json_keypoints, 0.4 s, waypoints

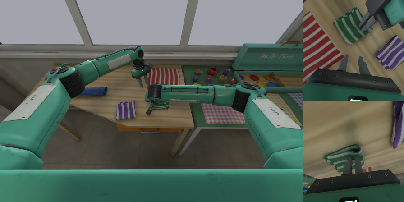R 605 -22 771, 42 -1 -91, 18 98 7, 9. L 711 46 830, -18 -19 -96, -67 74 -2, 32. Base. Head 0 52. Camera 132 0 1396, 61 0 -79, 0 -100 0
{"right": {"points": [554.7, -20.5, 880.1, 602.7, -36.2, 770.2, 608.1, -7.4, 772.4]}, "left": {"points": [732.7, 68.8, 945.8, 693.1, 65.4, 829.6, 728.2, 26.5, 830.6]}, "base": [0.0, 0.0, 0.000], "head": [-0.002, 0.907]}

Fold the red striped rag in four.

{"right": {"points": [560.6, -21.5, 894.4, 603.9, -37.7, 782.7, 610.8, -8.9, 785.1]}, "left": {"points": [737.0, 68.4, 946.2, 696.7, 63.3, 830.3, 736.8, 29.5, 829.7]}}
